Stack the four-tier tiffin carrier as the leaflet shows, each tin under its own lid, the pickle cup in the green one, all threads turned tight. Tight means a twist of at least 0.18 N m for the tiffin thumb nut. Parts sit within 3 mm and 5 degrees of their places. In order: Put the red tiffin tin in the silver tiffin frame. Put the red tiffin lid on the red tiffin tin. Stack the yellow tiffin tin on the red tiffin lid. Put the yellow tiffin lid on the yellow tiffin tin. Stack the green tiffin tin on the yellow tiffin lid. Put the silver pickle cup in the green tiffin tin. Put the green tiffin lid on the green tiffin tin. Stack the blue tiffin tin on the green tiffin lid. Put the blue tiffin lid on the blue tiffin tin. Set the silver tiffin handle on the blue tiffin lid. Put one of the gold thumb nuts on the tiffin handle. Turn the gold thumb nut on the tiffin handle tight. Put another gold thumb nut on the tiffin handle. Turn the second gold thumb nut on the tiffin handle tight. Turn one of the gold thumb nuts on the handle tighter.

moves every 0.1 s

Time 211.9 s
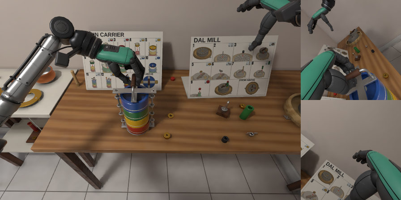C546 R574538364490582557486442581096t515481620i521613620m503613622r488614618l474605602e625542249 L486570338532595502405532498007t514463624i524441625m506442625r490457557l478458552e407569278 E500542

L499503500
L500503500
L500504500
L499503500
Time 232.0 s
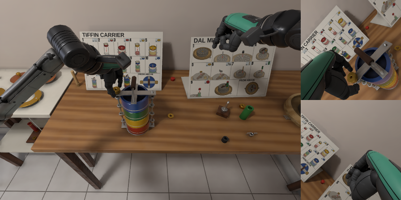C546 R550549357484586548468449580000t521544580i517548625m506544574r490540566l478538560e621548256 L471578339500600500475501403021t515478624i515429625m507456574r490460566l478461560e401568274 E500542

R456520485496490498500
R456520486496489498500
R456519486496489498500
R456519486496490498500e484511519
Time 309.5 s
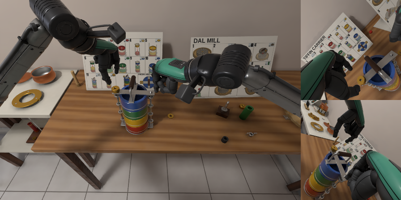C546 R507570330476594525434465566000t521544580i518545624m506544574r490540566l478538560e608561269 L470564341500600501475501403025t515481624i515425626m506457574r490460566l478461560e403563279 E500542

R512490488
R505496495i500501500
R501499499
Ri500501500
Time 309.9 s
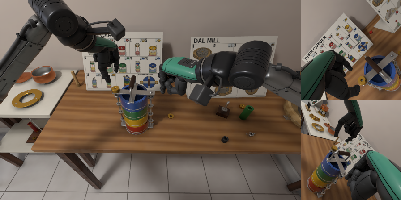C546 R510567327476594524433466566000t521543580i518545623m506544574r490540566l478538560e612558266 L470564341500600501475501403025t515481624i515425626m506457574r490460566l478461560e403563279 E500542

hold
hold
Ri500501500
Rt500501500 L500500499
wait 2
Ri499505502
Rt500501505i498511503
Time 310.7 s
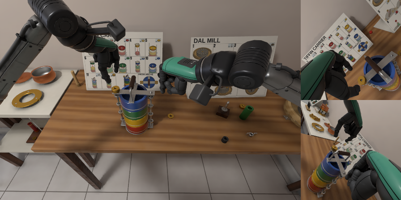C546 R510567327476594524433466566000t521544581i518547624m506544574r490540566l478538560e611558267 L470564341500600501475501403025t515481624i515425626m506457574r490460566l478461560e403563279 E500542

Rt499497522i497527505
Rt496476540i497543503
Rt495453536i499545499l501501500
Rt496452519i500536495
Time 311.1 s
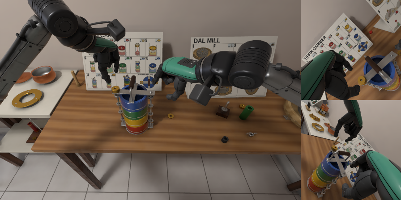C546 R510567327476594524433466566042t516511624i515591628m506544574r490540566l478539560e611558267 L470564341500600501475501403025t515481624i515425626m506457574r490460566l478461560e403563279 E500542

Rt498469503
Rt499486498
hold
hold
R509498508500502500500t500503501i500498501 L499487500
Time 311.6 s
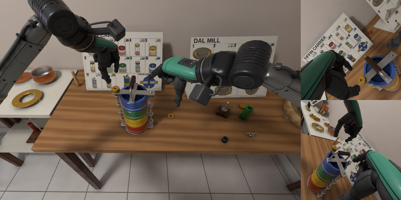C546 R510567327476594524433466566071t515489623i515605624m506544574r490540566l478539560e611558267 L470564341500600501475501403025t515481624i515425626m506457574r490460566l478461560e403563279 E500542

R519497517501504500500t500509501i500492501 L497474501
R529496527501506499500t500514501i500488501 L490464503
R536496533501508499500t500512500i500488500 L481461506501499500500e492475506
R539494536501509499500t500510500i500488500 L471463508506497500500e480474496
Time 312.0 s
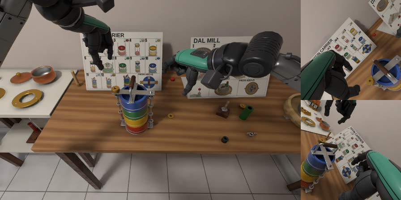C546 R522566337479594527439466571051t515502625i515592625m506544574r490540566l478539560e614555264 L465550342500600501475501403025t515481624i515425626m506457574r490460566l478461560e403555283 E500542

R538494536502509499500t500511500i500487500 L464469508511495499500e474484485
R538494535502509499500t500513500i500487500 L459475509513494498500
R539496535502509499500t500501500i500498500 L456480510512494498500
R541497534502510499500t500507499i500493499m500500499r500501499l500500498 L454486511511495499500
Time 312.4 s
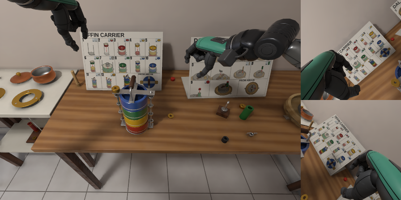C546 R539563353484593532448465578032t515514625i515578625m506544574r490540566l478539560e617553262 L449538347502598518483518403025t515481624i515425626m506457574r490460566l478461560e392551275 E500542

R543499532502510499500t500501500i500497500m500499500r500501500l500500499 L453492512511495499500e479505471
R545503528502510499500t500503500 L453499512512494498500e480508468
R546506523501510499500t500503500i500497500e506494493 L452504512512494498500
R548510518499509499500t501512498i501489498m500500498r500500498l501500498 L453510512511495499500
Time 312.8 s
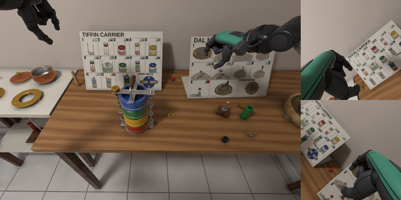C546 R556564364489593535459464583028t515516625i515575625m506543574r490541566l478539559e618551260 L431537352502594533490533406025t515481624i515425626m506457574r490460566l478461560e383553261 E500542

R549512514497507499500t500502500i500498500m500501500r500499500l501500500 L454513511511495499500
R550519509495506499500i500504501 L457516510510495499500
R549521504494506500500i499507501r500500501 L461515509509495499500
R549523500494506500500t500498500l500500501 L470513508507496500500
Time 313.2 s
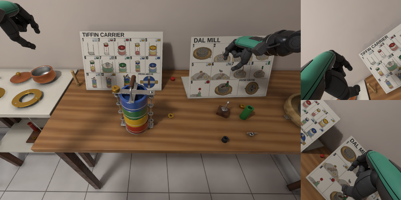C546 R580571369493595530468470590025t515519624i515574625m506544574r490540566l479539559e621549256 L410543358501588548498548412025t515481624i515425626m506457574r490460566l478461560e377553246 E500542

R548524497495506500500 L479510505505497500500
R548525495495506500500 L489505503
R547526494495506500500
R544529495494506500500 L500500500501500500500
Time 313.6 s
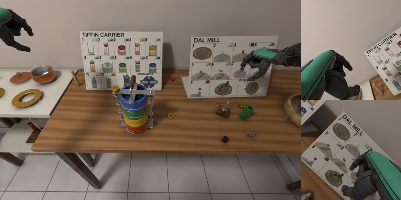C546 R600582367495597523476477594026t515519624i515576625m506544574r490540566l479539560e623548251 L404545359500585552500552415025t515481624i515425626m506457574r490460566l478461560e377555242 E500542

R541533496494506499500
R534539496496504499500
R526545496
R516547497500501500500
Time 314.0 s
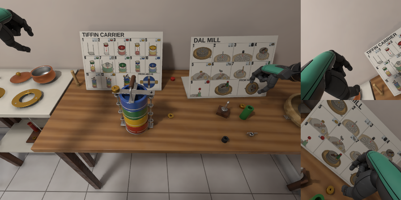C546 R615599365497598517482483597026t515519624i515576625m506544574r490540566l479539560e622551250 L404545359500585553500553415025t515481624i515425626m506457574r490460566l478461560e377555242 E500542

R507546499e495512503
R502538499
R500527500
R500514499
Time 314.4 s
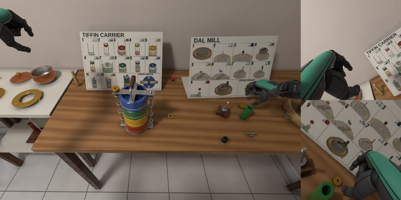C546 R617616365497598517482482597026t515519624i515576625m506544574r490540566l479539560e620556252 L404545359500585553500553415025t515481624i515425626m506457574r490460566l478461560e377555242 E500542

hold
hold
R500500500
R500501500499500500500
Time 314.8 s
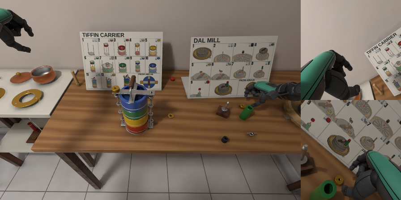C546 R617617365497598517482482597026t515519624i515576625m506544574r490540566l479539560e620557252 L404545359500585553500553415025t515481624i515425626m506457574r490460566l478461560e377555242 E500542

R499505502496500499500
R498509503493500499500
R497513504491500498500
R497516504490500498500
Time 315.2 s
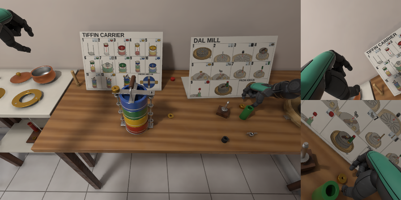C546 R617621366498600508482491598026t515519624i515576625m506544574r490540566l479539560e617559256 L404545359500585553500553415025t515481624i515425626m506457574r490460566l478461560e377555242 E500542

R497515503492500498500
R498513502495500498500
R500512500
R500511499499500500500
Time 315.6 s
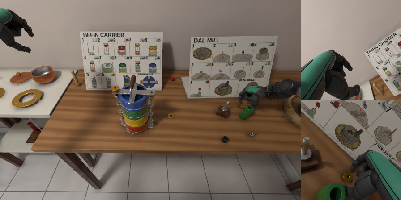C546 R616627366500600500482500598026t515519624i515576625m506544574r490540566l479539560e613561262 L404545359500585553500553415025t515481624i515425626m506457574r490460566l478461560e377555242 E500542

R500507499
R500502500
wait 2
Rt500503500i500497500
Rt500505500i500495500
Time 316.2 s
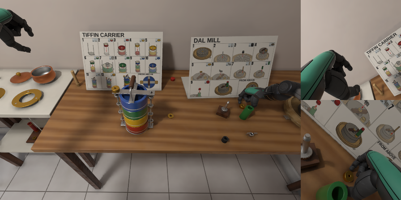C546 R616629366500600499482501598024t515520624i515574625m506544574r490540566l479539560e613562262 L404545359500585553500553415025t515481624i515425626m506457574r490460566l478461560e377555242 E500542

Rt500505500i500495500
Rt500504500i500495500
Rt500504500i500495500
Ri500495500
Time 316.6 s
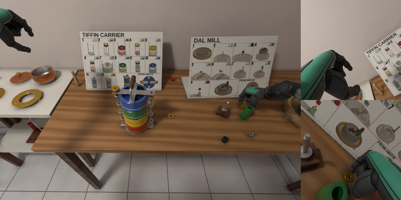C546 R616629366500600499482501598015t515526624i515568626m506544574r490540566l479539560e613562262 L404545359500585553500553415025t515481624i515425626m506457574r490460566l478461560e377555242 E500542

Rt500504500i500495500
Rt500504500i500495500
Rt500504500i500499500
Rt500502499i500496499
Rt500506498i501491497m500500498r500500498l500500498
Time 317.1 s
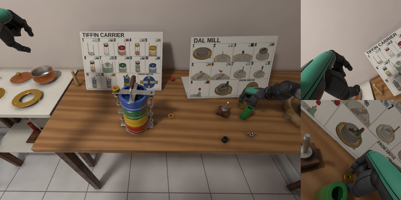C546 R616629366500600499482501598012t515528625i515566626m506544574r490540566l479539560e613562262 L404545359500585553500553415025t515481624i515425626m506457574r490460566l478461560e377555242 E500542

Rt500507498i501490497m500500497r500500497l501500497
Rt500509498m500500497r500500497
Rt501509498m500500497r500500497l501501497
Rm500500497r500500497
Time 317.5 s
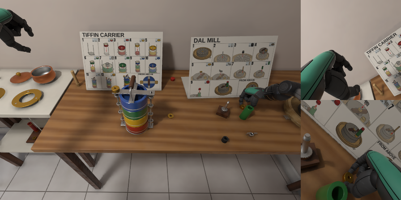C546 R616629366500600499482501598011t515528624i515564625m506544571r490540563l479539556e613562262 L404545359500585553500553415025t515481624i515425626m506457574r490460566l478461560e377555242 E500542

Rm500500497r500500497l500500498
Rm500500497r500500497l500500498
R500499500
R500495500m500500497r500501497l500501498
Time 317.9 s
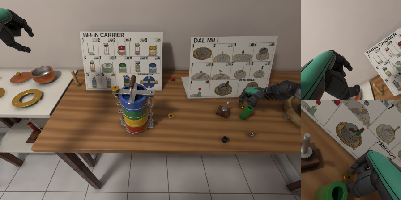C546 R616629366500600499482501598011t515528624i515564625m506544567r490540559l479540553e613562262 L404545359500585553500553415025t515481624i515425626m506457574r490460566l478461560e377555242 E500542

R500488500
R500478500m500500497l500501498
R500468500m500501498r499501499
R500457500
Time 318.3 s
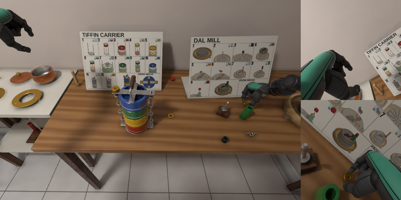C546 R616620366500600500482500598011t515528624i515564625m506545563r490541557l478541551e615559261 L404545359500585553500553415025t515481624i515425626m506457574r490460566l478461560e377555242 E500542

R500449500
R496446500t500509498r500502499l500501500
R490446500
R480451500e504485502
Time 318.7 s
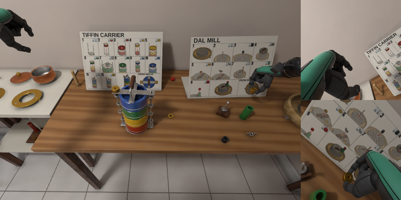C546 R615601366500600500482500598012t515528624i515564625m506545563r490543556l478542551e618552259 L404545359500585553500553415025t515481624i515425626m506457574r490460566l478461560e377555242 E500542

R469457501e502487504
R460466501
R453472501
R451475500
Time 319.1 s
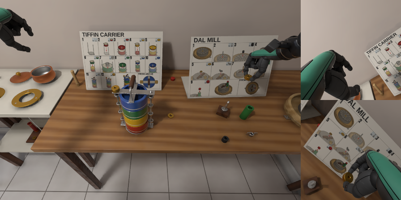C546 R598582366500600500482500598012t515528624i515564625m506545563r490543556l478542551e618548262 L404545359500585553500553415025t515481624i515425626m506457574r490460566l478461560e377555242 E500542

R451476500
R451477500
R450476500
R450476500
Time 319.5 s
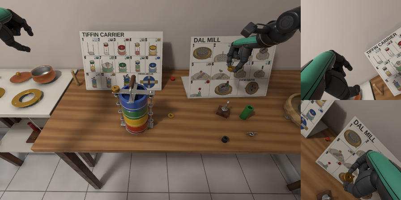C546 R577572366500600499482501598012t515528624i515564625m506545563r490543556l478542551e614548269 L404545359500585553500553415025t515481624i515425626m506457574r490460566l478461560e377555242 E500542

R450478499
R450480496500499500500e484495520
R450481492
R450483488
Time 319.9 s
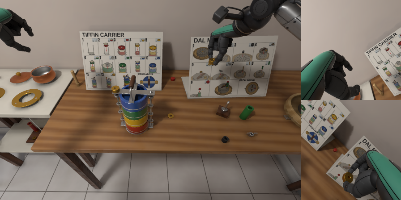C546 R555563365500600500481500598012t515528624i515564625m506545563r490543556l478542551e607546278 L404545359500585553500553415025t515481624i515425626m506457574r490460566l478461560e377555242 E500542

R450487485500500500500
R450490481
R451493477
R453497473
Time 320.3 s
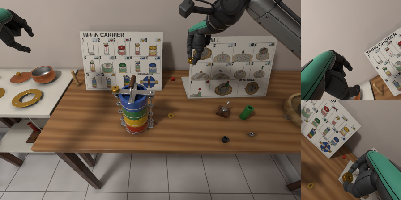C546 R534559357500600500482500598012t515528624i515564625m506545563r490543556l478542551e599547285 L404545359500585553500553415025t515481624i515425626m506457574r490460566l478461560e377555242 E500542

R455500470
R456502468e483500511
R456503469500499500500
R458510474
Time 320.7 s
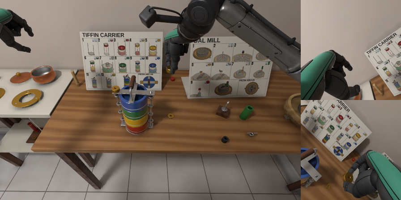C546 R514560344500600500481500598012t515528624i515564625m506545563r490543556l478542551e591547290 L404545359500585553500553415025t515481624i515425626m506457574r490460566l478461560e377555242 E500542

R462518481
R472521489
R482519496
R491511499
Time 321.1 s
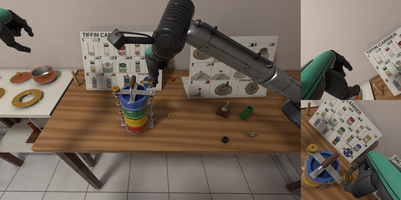C546 R502568339500600500481500598012t515528624i515564625m506545563r490543556l478542551e583551293 L405545359500585553500553415025t515481624i515425626m506457574r490460566l478461560e377555242 E500542

hold
hold
hold
R501501501
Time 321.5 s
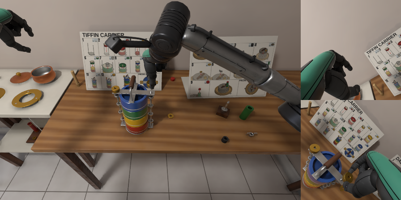C546 R501569339500600500481500598012t515528624i515564625m506545563r490543556l478542551e583551293 L404545359500585553500553415025t515481624i515425626m506457574r490460566l478461560e377555242 E500542

R501503501
R501505501
R500505501
R500505501
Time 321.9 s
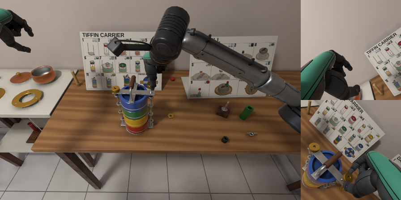C546 R501571339500600500481500598012t515528624i515564625m506545563r490543556l478542551e583552292 L404545359500585553500553415025t515481624i515425626m506457574r490460566l478461560e377555242 E500542

R500505501
R501505501
R501505501
R500505501
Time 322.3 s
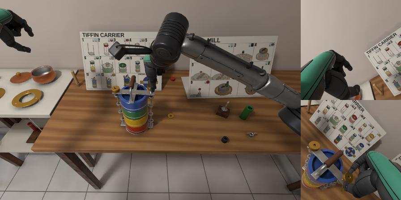C546 R501574340500600500481500598012t515528624i515564625m506545563r490543556l478542551e583553292 L404545359500585553500553415025t515481624i515425626m506457574r490460566l478461560e377555242 E500542

R500505500
R500505500
R500505500
R500505500
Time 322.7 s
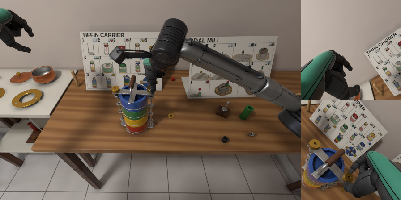C546 R501576340500600500481500598012t515528624i515564625m506545563r490543556l478542551e584554291 L404545359500585553500553415025t515481624i515425626m506457574r490460566l478461560e377555242 E500542

R501504500
R501504500
R500499500
Rt501509498i501493499
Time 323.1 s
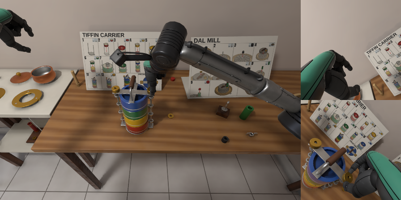C546 R501577340500600500481501598012t515528624i515564625m506545563r490543556l478542551e584555291 L404545359500585553500553415025t515481624i515425626m506457574r490460566l478461560e377555242 E500542

hold
hold
hold
hold
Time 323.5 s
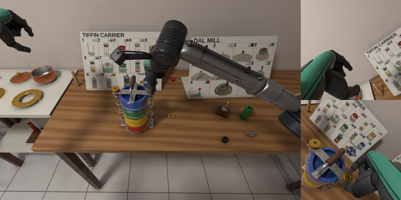C546 R501576340500600500481500598012t515528624i515565626m506545563r490543556l478542551e584555291 L404545359500585553500553415025t515481624i515425626m506457574r490460566l478461560e377555242 E500542

Rt500505499i500495499
Rt500501500i500499500
Rt500499500i500501500
Rt500498500i500501500
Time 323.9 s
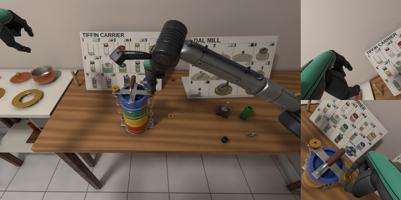C546 R501577340500600500481500598014t515527624i515566626m506545563r490543556l478542551e584555291 L404545359500585553500553415025t515481624i515425626m506457574r490460566l478461560e377555242 E500542

Rt500498500i500502500
Rt500497500i500502500
Rt500496500i500506500m500499503r500498502l500499502
Rt500497500i500504499r500497504l500499503
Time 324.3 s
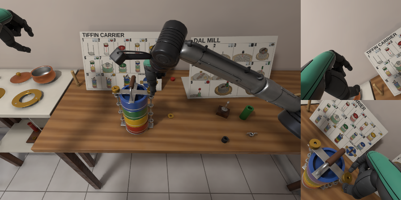C546 R501576340500600500481500598019t515523624i515570626m506544565r490542557l478542552e584555291 L404545359500585553500553415025t515481624i515425626m506457574r490460566l478461560e377555242 E500542

Rm500500506r500498507l501498505
Rm500500506l500499503
Rm500500506r500499503l501498503
Rm500499504r500500502l501499503
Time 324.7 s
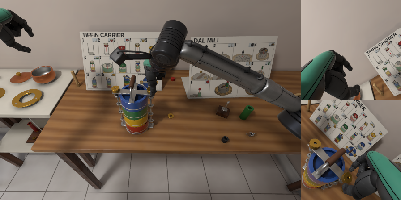C546 R501577340500600500481500598020t515522624i515572625m506544572r490540563l478539557e584555291 L404545359500585553500553415025t515481624i515425626m506457574r490460566l478461560e377555242 E500542

R500500499m500500503r500500502
R499501498m500500502r500500502l500500502
R499501497
Rr500500501
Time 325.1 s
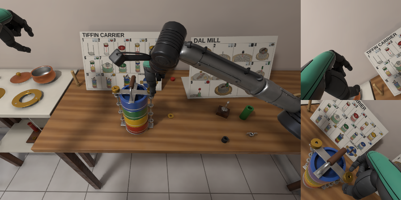C546 R501577339500600500481500598020t515522624i515572625m507544574r490540566l478539559e584555291 L404545359500585553500553415025t515481624i515425626m506457574r490460566l478461560e377555242 E500542

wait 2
Lt502499500i500498500
Lt522490500i500484500m500502509r500501504
Lt545468490i503459492m498478541r499496528l500501510
Lt549448473i507444479m497428548r496459553l494484537
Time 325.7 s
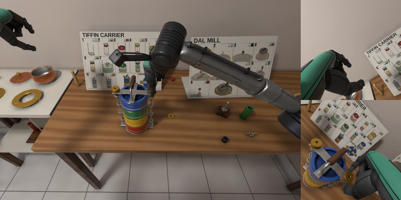C546 R501577339500600500481500598020t515522624i515572625m507544574r490540566l478539559e584555291 L404545359500585553500553415024t530475625i515414626m506458582r490461569l478461560e377555242 E500542

Lt526437458i508456477m499397517r493406533l484444540
Lt495445460i509475481m500420488r494404500l480421514
Lt486468476i506489489m501465481r497446482l487436487
Lt490489492i502497497m500493493l495474485
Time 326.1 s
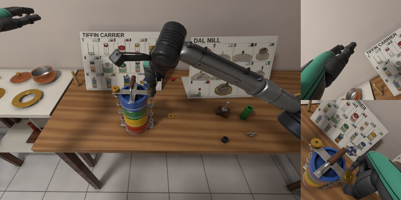C546 R501577339500600500481500598020t515522624i515572625m507544574r490540566l478539559e584555291 L404545359500585553500553415031t566404578i525360601m504356611r483366608l461394599e377555242 E500542

Lt497504504i495516514m500515510r500504503
Lt495518512i490549529m499559517r501535516l500514509
Lt486532513i492578524m501593489r505581503l509550514
Lt473541504i496570510m502579455r506586467l518574488
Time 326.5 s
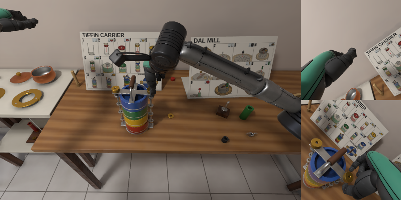C546 R501577339500600500481500598020t515522624i515572625m507544574r490540566l478539559e584555291 L404545359500585553500553415000t552416588i517407627m505418622r485406620l462402601e377555242 E500542

Lt471538494i501541499m501539453r505554451l516559461
Lt479526493i501514497l514524460
Lt489513497i500502499l504504483
Lt497503498i500502499m501500498r500501493l500501495
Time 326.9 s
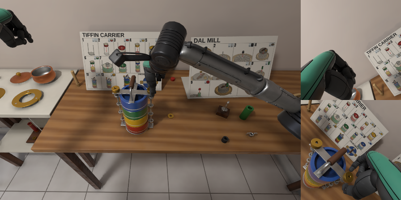C546 R501577339500600500481500598020t515522624i515572625m507544574r490540566l478539559e584555291 L404545359500585553500553415000t523454582i517448626m506457576r490460571l478461562e377555242 E500542

L504501499500501500500t498502498i500502500r500500495l500500497
L512503497499504500500i500505499
L523506494498507501500i500503499
L535509491498510501500i500503499
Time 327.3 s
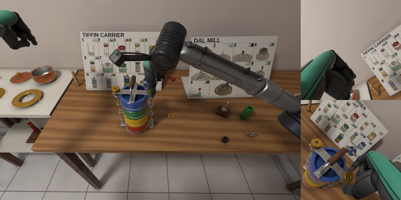C546 R501577339500600500481500598020t515522624i515572625m507544574r490540566l478539559e584555291 L410547358502586552495552415000t521456580i517452625m507457575r490460566l478461559e377555242 E500542

L543512489497512501500
L546513488496514501500i500498501
L547512488496514501500i500498501
L547512488497514501500i500499500
